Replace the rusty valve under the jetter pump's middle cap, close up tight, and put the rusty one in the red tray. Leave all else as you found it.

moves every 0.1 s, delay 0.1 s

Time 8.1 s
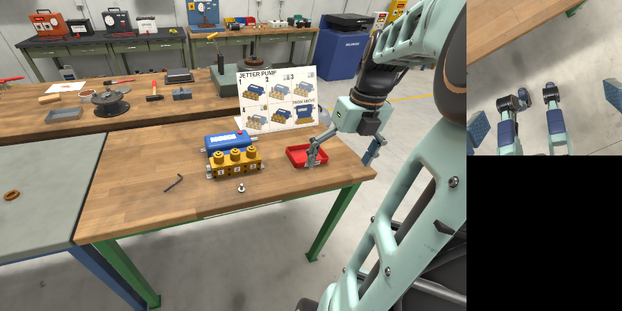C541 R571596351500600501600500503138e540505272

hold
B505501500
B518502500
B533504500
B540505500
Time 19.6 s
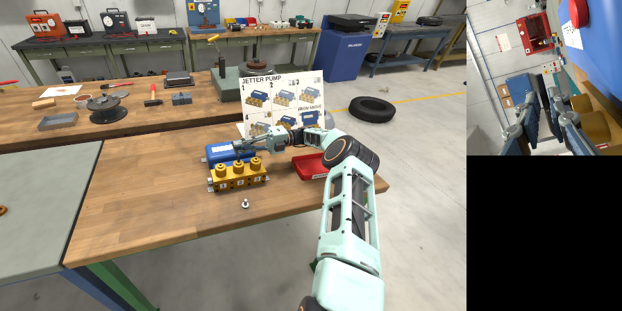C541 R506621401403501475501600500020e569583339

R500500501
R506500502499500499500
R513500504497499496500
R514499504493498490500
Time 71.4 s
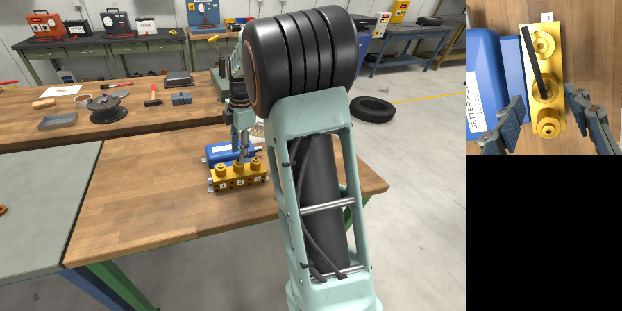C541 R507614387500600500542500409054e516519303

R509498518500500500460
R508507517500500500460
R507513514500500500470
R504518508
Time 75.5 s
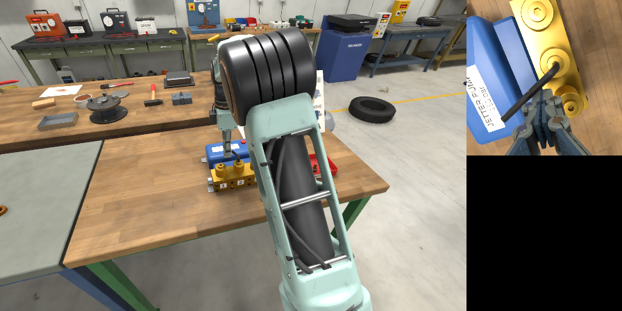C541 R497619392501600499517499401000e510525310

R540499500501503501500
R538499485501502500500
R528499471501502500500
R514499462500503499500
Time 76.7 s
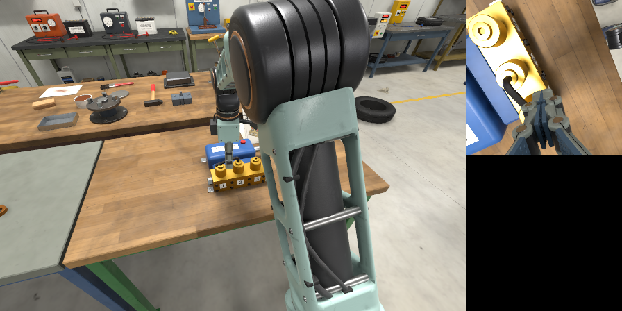C541 R495619377500600500506500400000e512516297

R483501537500501501500
R495501537501501501500
R504500531
R509500524
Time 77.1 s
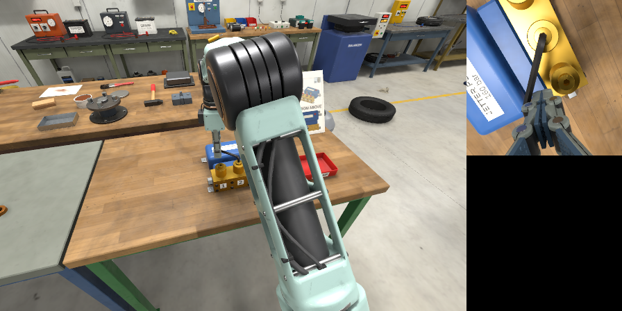C541 R487619392500600499503499400000e506526310

R511500518
R511501514
R511500511
R511500510
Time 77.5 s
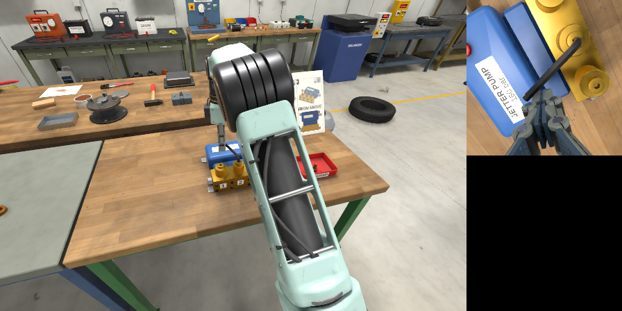C541 R491619400500600499503499400000e507531316

R512500510
R513500510
R514500509
R515500509
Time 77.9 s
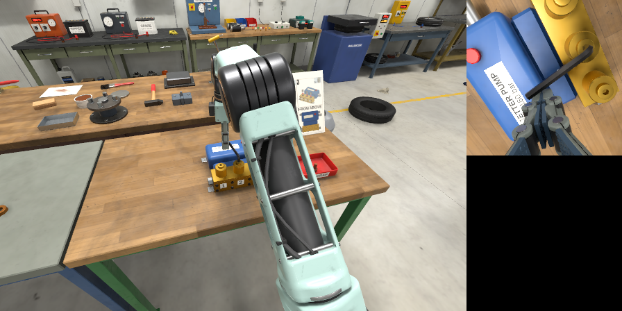C541 R494619403499600499504499400000e509533319

R516500509
R516500509
R516500509
R517500509
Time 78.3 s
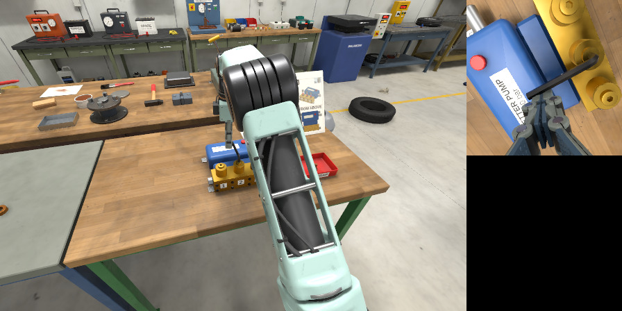C541 R497619404499600499504499400000e511533320

hold
hold
R512500507
hold
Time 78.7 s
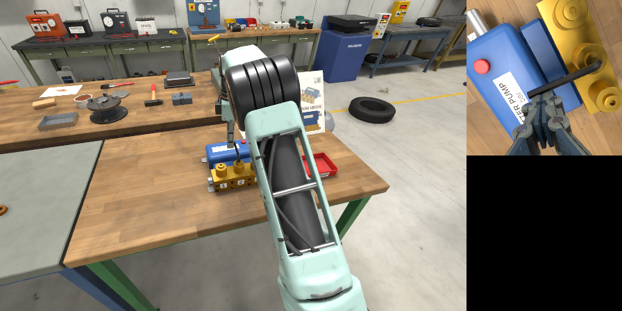C541 R499619404498600499504499400000e511533320

R511500506
R504497504
R498493503
R494486501500500499500
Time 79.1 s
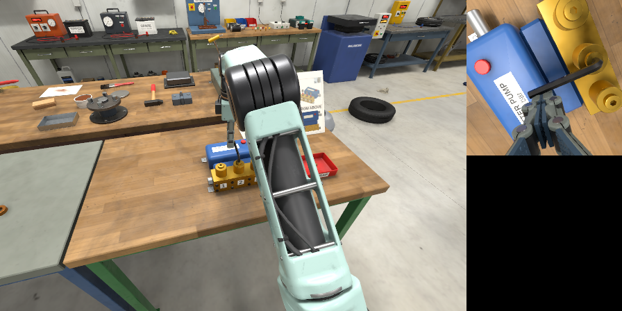C541 R498619404499600499504499400000e511533320

R493481498499498501500
R496483497497493504500
R502487499494488507526
R506492500491483512500
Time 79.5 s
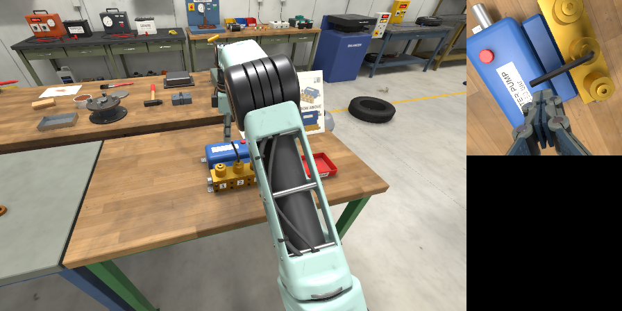C541 R496612404497600497509497400000e511533320

R507495499490478517500
R509496498491476521500
R509497499493477524500
R508498499496478526500
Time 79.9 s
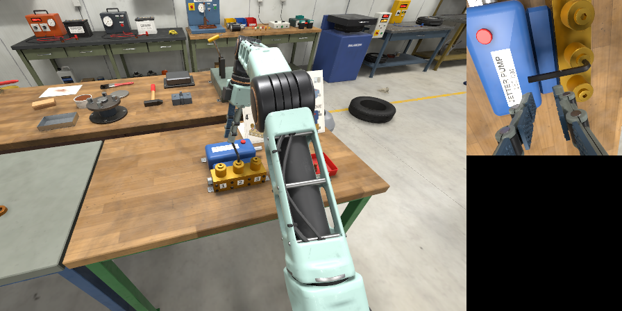C541 R499609403478595480541491409026e522542330

R508500499498478528500
R508500499501480529500
R508500499503483530500
R508500499506485531500
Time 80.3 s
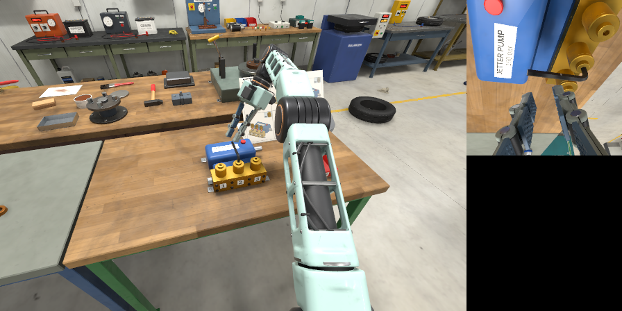C541 R502608403451580466568511428026e536558339

R508501499509487531500
R508501499511489531500
R507502500513491531500
R507504500515493530500
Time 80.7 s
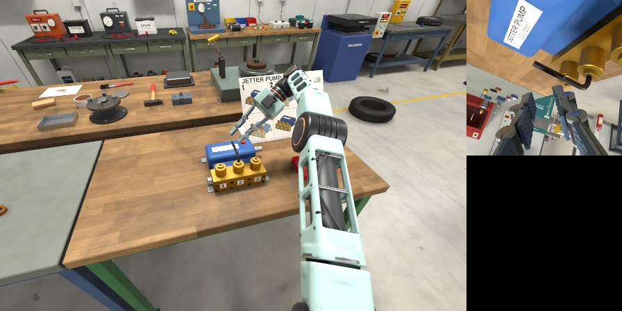C541 R506608403426556462567552447026e548569342

R507506500517496530500
R507508499519498529500
R507512500520500528500
R507515500519502525500
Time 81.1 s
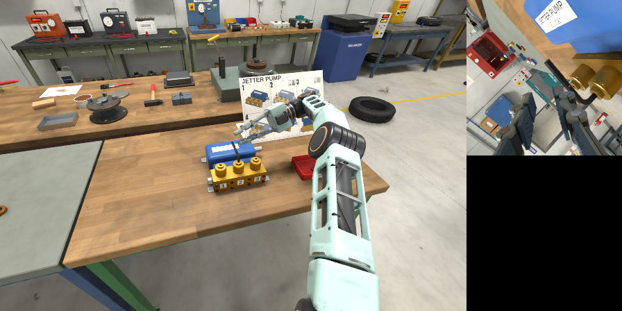C541 R509611403410527466537588470026e560575341

R506518500518503522500
R504518500515503517500
R503516500510502511500
R502509500505501505500
